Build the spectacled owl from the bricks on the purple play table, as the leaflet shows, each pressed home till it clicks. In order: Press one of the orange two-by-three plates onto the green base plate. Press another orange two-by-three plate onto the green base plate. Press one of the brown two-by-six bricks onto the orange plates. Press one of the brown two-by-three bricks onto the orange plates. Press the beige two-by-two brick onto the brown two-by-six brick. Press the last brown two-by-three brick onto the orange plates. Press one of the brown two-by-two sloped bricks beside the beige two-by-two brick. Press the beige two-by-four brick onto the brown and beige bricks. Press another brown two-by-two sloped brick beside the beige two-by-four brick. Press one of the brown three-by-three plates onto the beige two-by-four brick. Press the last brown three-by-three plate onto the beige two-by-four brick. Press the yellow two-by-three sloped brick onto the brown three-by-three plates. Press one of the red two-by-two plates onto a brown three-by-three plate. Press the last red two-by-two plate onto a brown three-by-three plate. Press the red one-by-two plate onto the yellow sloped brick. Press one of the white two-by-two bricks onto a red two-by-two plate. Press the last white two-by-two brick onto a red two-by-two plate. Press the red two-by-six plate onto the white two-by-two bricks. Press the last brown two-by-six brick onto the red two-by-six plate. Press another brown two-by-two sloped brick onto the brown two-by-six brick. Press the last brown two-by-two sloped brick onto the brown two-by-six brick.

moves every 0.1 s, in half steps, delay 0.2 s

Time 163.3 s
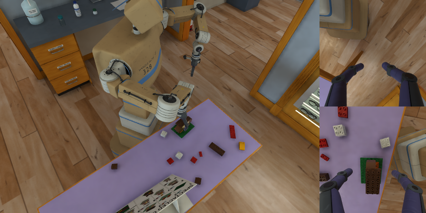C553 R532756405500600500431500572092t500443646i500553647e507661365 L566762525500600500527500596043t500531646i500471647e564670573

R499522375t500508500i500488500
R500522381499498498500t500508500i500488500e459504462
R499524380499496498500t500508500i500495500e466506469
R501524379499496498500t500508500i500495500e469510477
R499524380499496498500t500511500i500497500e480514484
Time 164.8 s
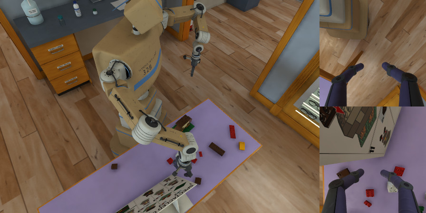C553 R534769340500600500426500568041t500470646i500528646e488668347 L566762525500600500527500596043t500531646i500471647e564670573

B500500501
B503501508
B509502520
B515503535
B520504549
B524505560
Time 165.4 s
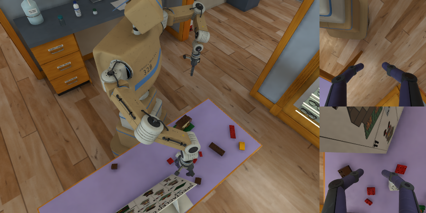C553 R538769341500600500425500566043t500470646i500529646e493668347 L566762528500600500525500597043t500531646i500471647e563670575

B527506569
B530507574
B531508577
B530508575
B528507569
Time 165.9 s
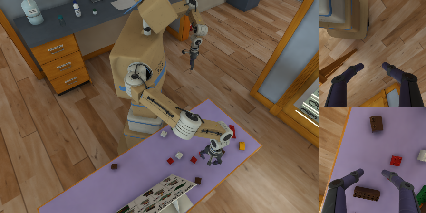C553 R578769358500600500412500548043t500470646i500529646e533668354 L565762546500600500503500600043t500531646i500471647e551670592

B525506561
B520504550
B515503537
B508502521
hold
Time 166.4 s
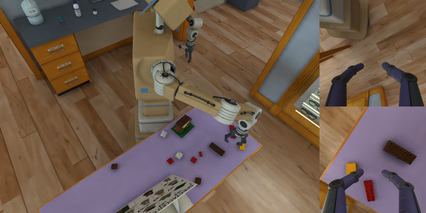C553 R616769386500600499403500526043t500470646i500529646e573668370 L560763565500600500480500598043t500531646i500471647e535670607

hold
hold
hold
hold
hold
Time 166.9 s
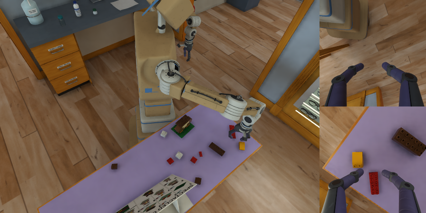C553 R621769391500600500403500523043t500470646i500529646e579668374 L558762568500600500476500597043t500531646i500471647e532670609

hold
R501496497
R507496493500498500500
R529498482500492500500
R547500473500488500500
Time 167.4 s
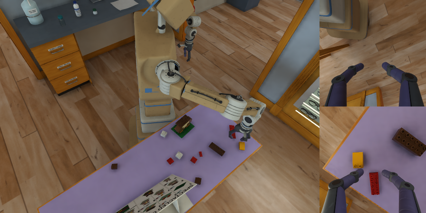C553 R622769390500600500403500523043t500470646i500529646e579668374 L558762568500600500476500597043t500531646i500471647e532670608

R548506472500488500500
R534510479500492500500
R519508488501496497500
hold
R499500498499500498500
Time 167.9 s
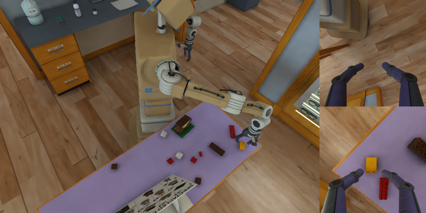C553 R632771384499600500401499515043t500470646i500529646e582673384 L558762568500600500476500597043t500531646i500471647e532670608

hold
R496498500
hold
hold
hold
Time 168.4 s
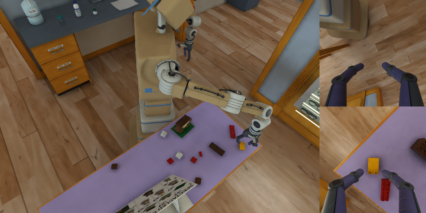C553 R632771384500600500401500514043t500470646i500529646e582674386 L558762568500600500476500597043t500531646i500471647e532670608

hold
R494496502
R495496503
R495496503
hold
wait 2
